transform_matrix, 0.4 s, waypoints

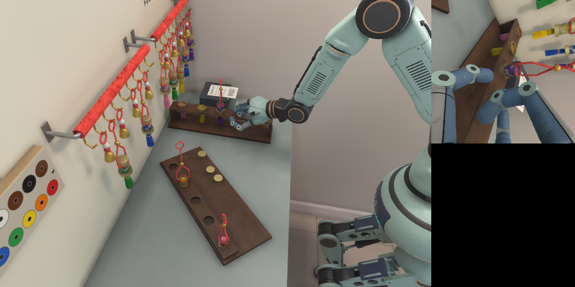R 557 -175 892, 87 -26 -42, 4 -81 59, 32, tips 0 -24 137, -18 -11 95, -24 14 147. Base. Camera 419 679 1564, 16 -70 -69, -97 -23 0
matrix: 0.491 0.043 0.870 0.557 0.529 -0.808 -0.258 -0.175 0.692 0.587 -0.420 0.892; gripper: 0.032; thumb: 0.000 -0.024 0.137; index: -0.018 -0.011 0.095; middle: -0.024 0.014 0.147
base: 0.000 0.000 0.000

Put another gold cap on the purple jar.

matrix: 0.688 0.306 0.658 0.527 0.548 -0.814 -0.195 -0.021 0.476 0.494 -0.727 0.859; middle: -0.025 0.014 0.147
